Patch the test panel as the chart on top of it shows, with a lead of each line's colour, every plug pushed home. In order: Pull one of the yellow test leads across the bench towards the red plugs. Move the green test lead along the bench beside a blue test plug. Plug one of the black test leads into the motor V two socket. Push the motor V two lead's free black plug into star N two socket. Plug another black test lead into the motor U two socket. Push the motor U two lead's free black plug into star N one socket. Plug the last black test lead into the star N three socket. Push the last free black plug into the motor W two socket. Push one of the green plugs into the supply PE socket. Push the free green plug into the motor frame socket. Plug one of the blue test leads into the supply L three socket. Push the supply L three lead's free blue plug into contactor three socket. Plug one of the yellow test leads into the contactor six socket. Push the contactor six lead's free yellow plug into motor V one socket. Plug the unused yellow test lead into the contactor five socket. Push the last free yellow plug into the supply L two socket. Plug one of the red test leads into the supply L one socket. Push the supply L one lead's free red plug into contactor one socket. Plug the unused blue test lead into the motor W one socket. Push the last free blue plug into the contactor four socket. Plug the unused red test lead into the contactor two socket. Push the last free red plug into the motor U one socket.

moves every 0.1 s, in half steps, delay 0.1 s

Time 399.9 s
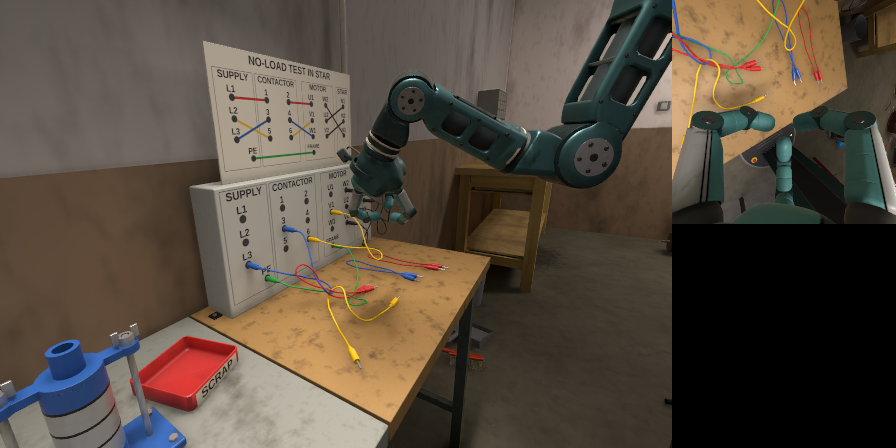C516 R525542402523584549596472502024t500480637i518510637m482510637e590512371

hold
hold
hold
R500504500
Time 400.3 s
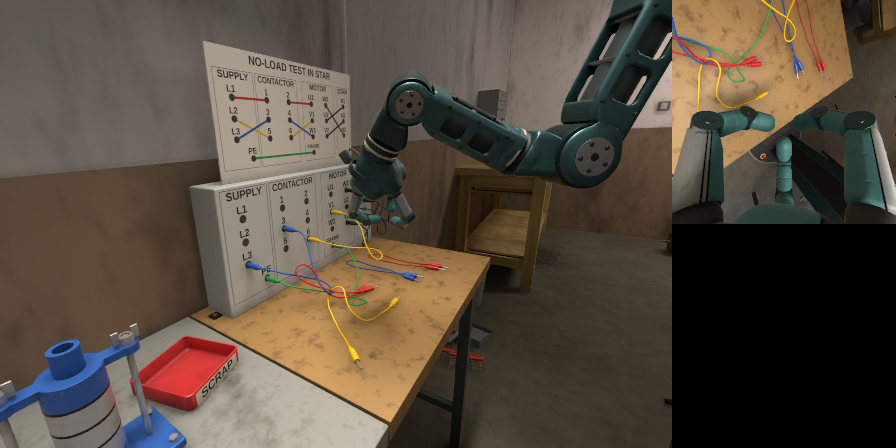C516 R525543401525585547596474497024t500480637i518510637m482510637e590512370

R500512500e498512500
R500526500e498526500
R500538500e498538500
R500548500e500542500
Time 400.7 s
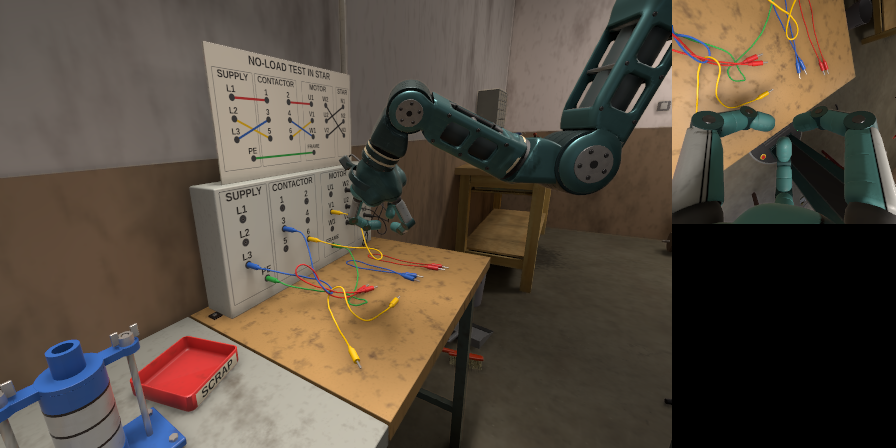C516 R525547401525585547596474497024t500480637i518510637m482510637e590515370

R500552500e502544500
R500548500e500544500
R500546500e500544500
R500542500e498544500
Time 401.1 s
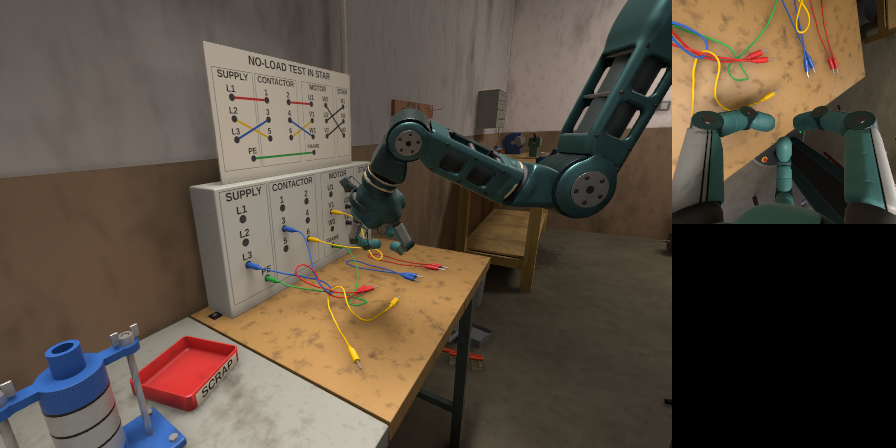C516 R525557401525585547596474497024t500480637i518510637m482510637e590523370

R500544500e500544500
R500542500e498544500
R500544500e500544500
R500542500e498544500
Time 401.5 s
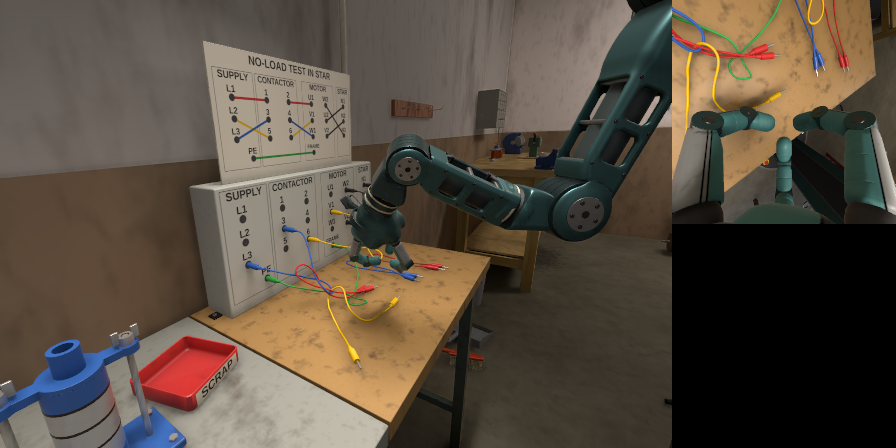C516 R525566401525585547596474497024t500480637i518510637m482510637e590533370

R500544500e500544500
R500542500e500544500
R500544500e500544500
R500542500e498544500
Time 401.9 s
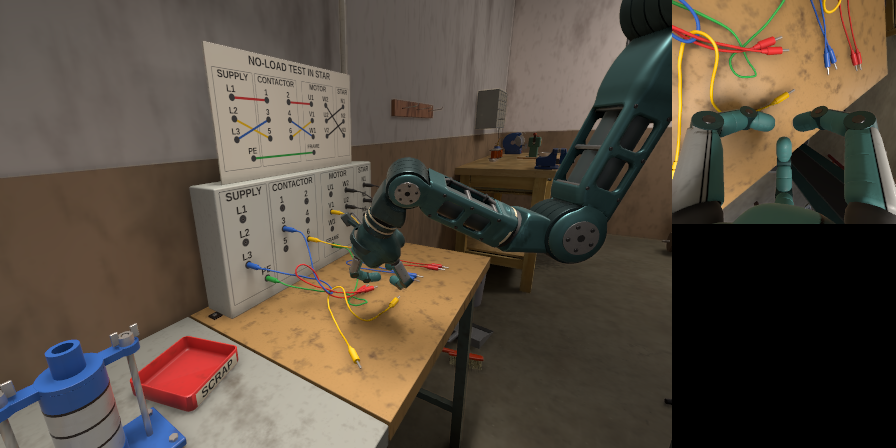C516 R525575401525585547596474497024t500480637i518510637m482510637e590542370

R500536500e496544501
R500522500e496534501
hold
hold
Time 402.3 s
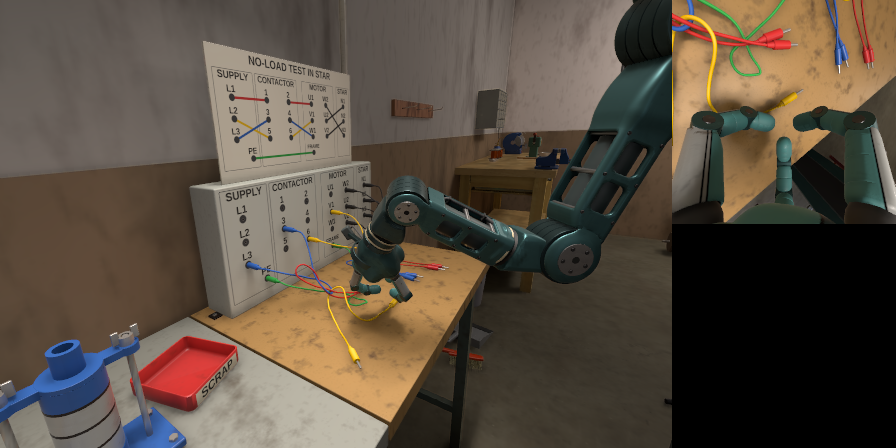C516 R525581401525585547596474497024t500480637i518510637m482510637e590551370

hold
hold
hold
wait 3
R508514513500506500500
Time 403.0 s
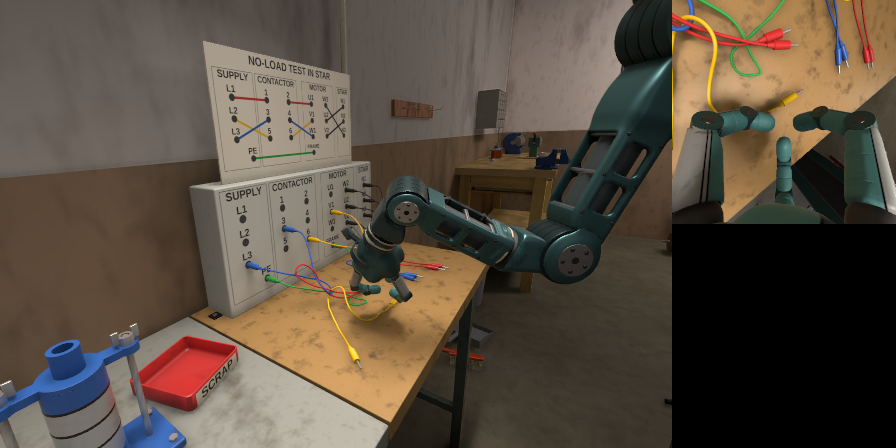C516 R525581401525585547596474497024t500480637i518510637m482510637e590551370

R516526528498510500500
R519532535498512500500
R519530535500514500500
R520530533500514500500
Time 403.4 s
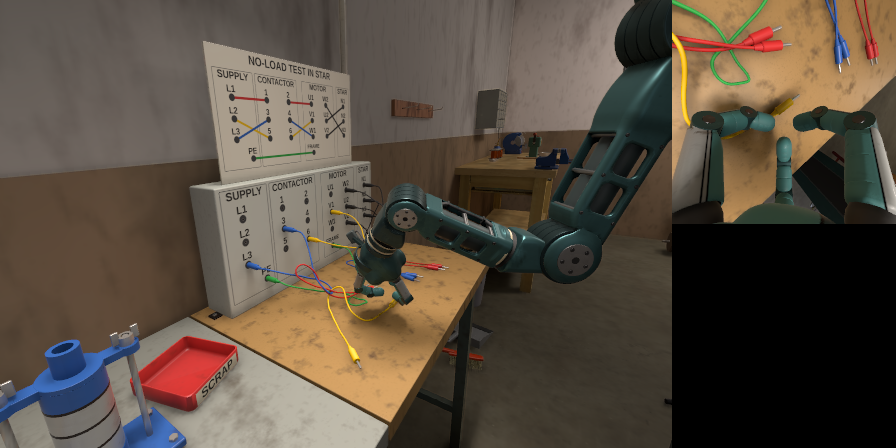C516 R529587407529585544596474489024t500480637i518510637m482510637e592551372

R518530531500512500500
R511530522
R507530511500502500500
R503524505
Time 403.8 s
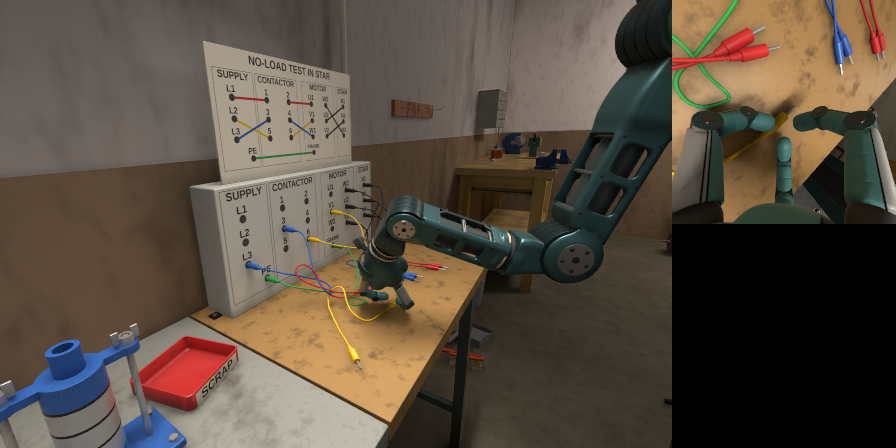C516 R531592411531585543595473484024t500480637i518510637m482510637e594552373

R502520502t500503500i497499500m502499500
R502514500t500505500i496497500m504497500
R500512500
Rt500504500i495497500m504498500
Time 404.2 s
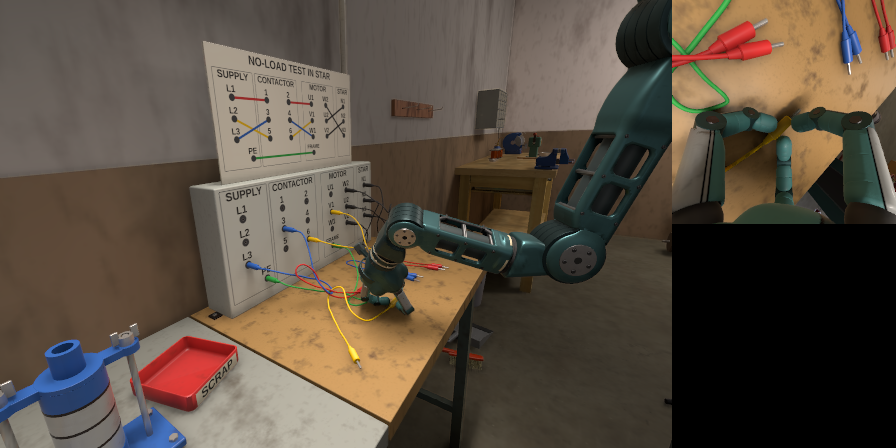C516 R532595411531585542595474484018t500483636i515509637m484509636e595552373

Rt500504500i495497500m504498500
Rt500504500
Rt500499500i499500500m500500501
Rt500501498i497498498m502499498
Rt500502497i496498497m504498497
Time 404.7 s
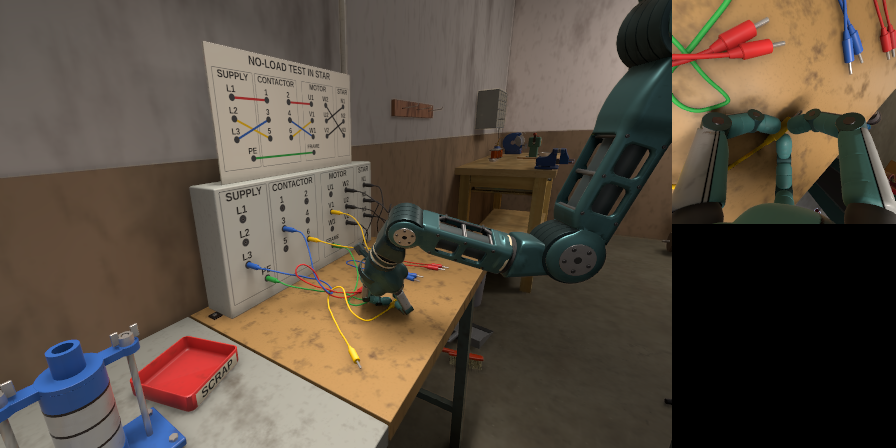C516 R531596411531585542595473484012t500486637i512507636m486508636e594552373

hold
Ri497498499
Rt500503498m505497497
R502500502t500504498i498499500
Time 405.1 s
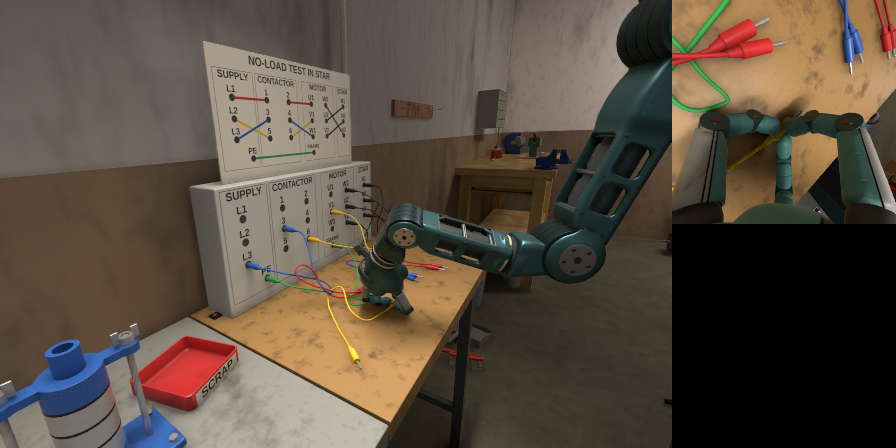C516 R531596411531585542595473484010t500486636i509505634m487508635e594552374

R502492502t500504497i498499500m506496496
R500482502m506496496
R498470500t500503498i501500502m504497497
R494454499504494503500m504497497
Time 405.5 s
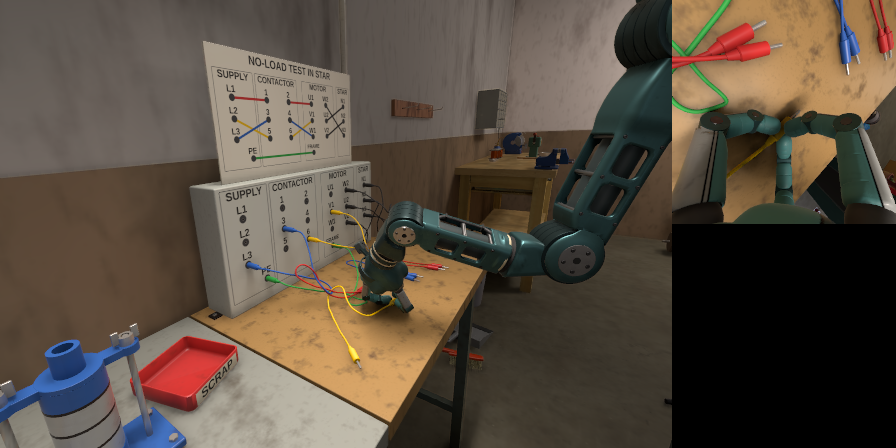C516 R532594412531585542595473484008t500486636i508505634m487507636e594552374

R488442502505486505500m504496497
R471436508510470514500m504496497
R454438514515454522500m504496496
R443448516516444528500m504496496
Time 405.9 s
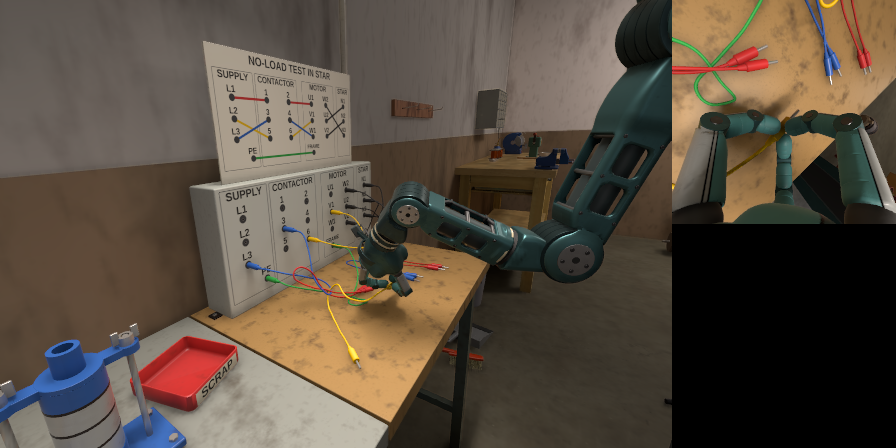C516 R527582413518584551598480497009t500486636i509505635m487508636e596552373

R439460518514442532500i499500500m504496496
R437470520510442534500m504496496
R434476521508440533500t500504497i499499499m505495495
R432482523503442535500i498499499m506495495
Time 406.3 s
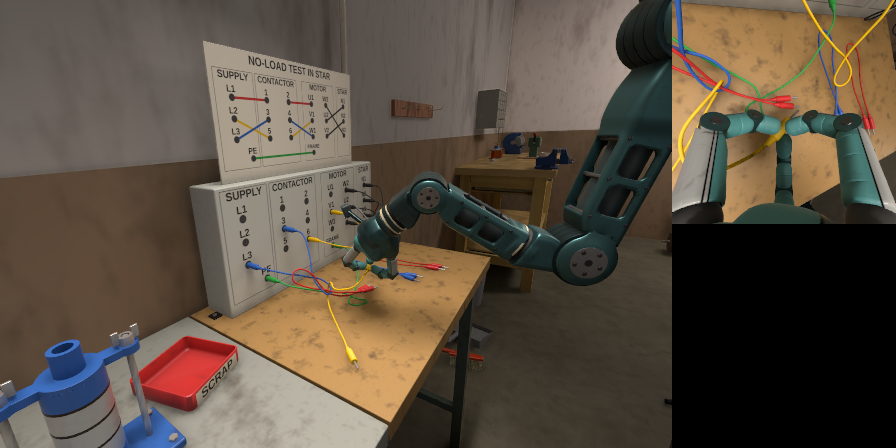C516 R515574416482580557595498531009t500486636i509505636m487507636e601554374

R432486525499444534500m506494495
R432488527497444534500m506494495
R432490527493444533500m506494495
R429492529489444533500t500505497m506494495
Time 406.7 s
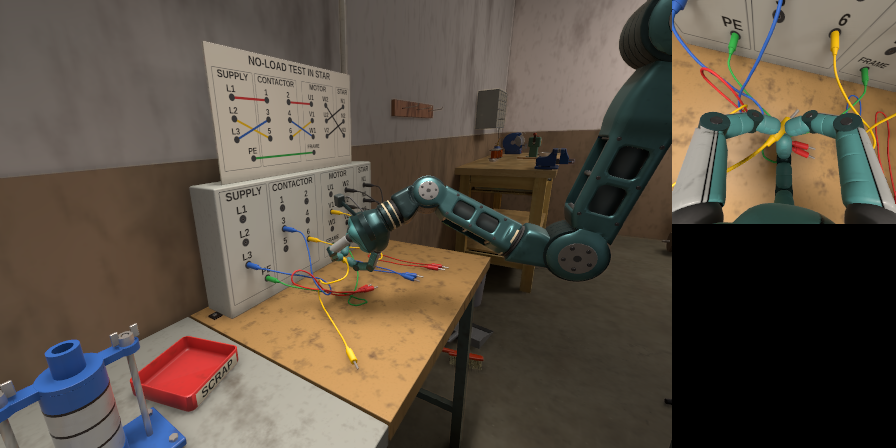C516 R498571422440569540569520569009t500486636i509505635m487507636e599553381

R427494530488444531500m506494495
R433496529486450526500i499500500m506494494
R442498528487456522500m506494494
R450502525487466518500t500504497i501501501m505494495
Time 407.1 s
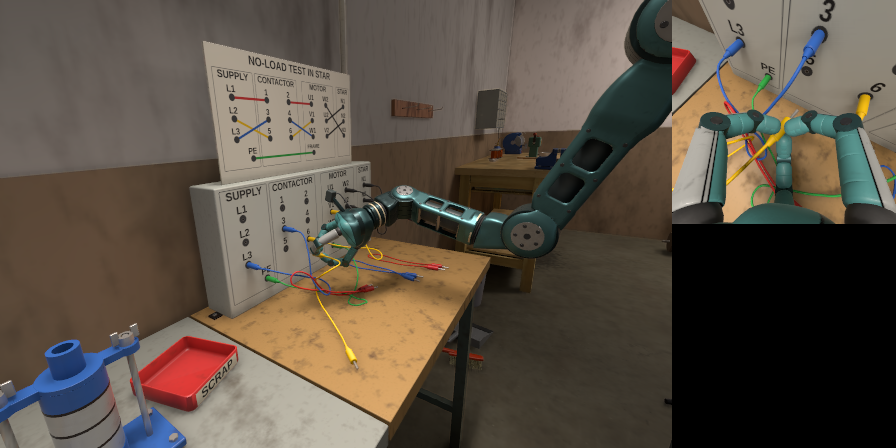C516 R485570426420558512539536585009t500487636i509505635m487507636e589547393

R459504523490474513500t500504498i497498498m505497497
R470506516493484507500
R478506513498492502500
Rm505497497
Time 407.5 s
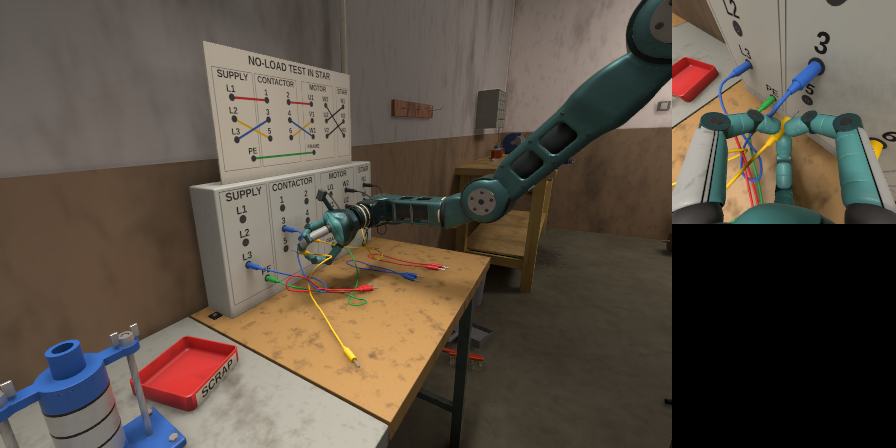C516 R476569431414550491517545587008t500487636i508505634m487507636e576534408

R496502501
hold
hold
hold
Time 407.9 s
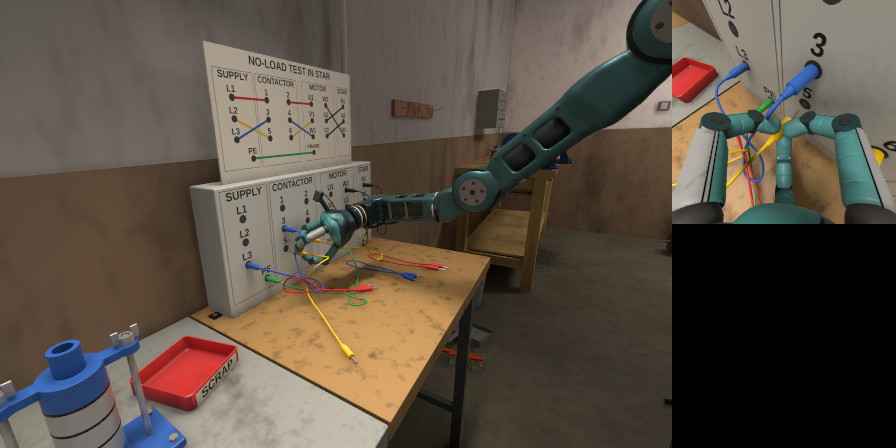C516 R474570431414550490516545588007t500487636i507504634m487508636e574531410

R497500504501508506500
R493498507503514510500
R493498505503512508500
R494496503
